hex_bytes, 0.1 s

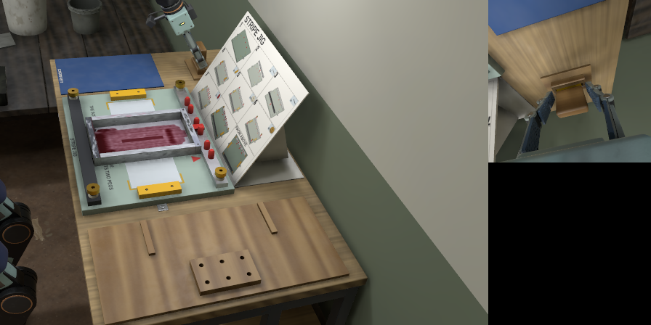R -42 890 1598, 43 89 15, -32 0 95, 76. Base. Camera 943, 7 63 77, 99 -12 0

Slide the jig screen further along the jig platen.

7B180076A800800800730800800800
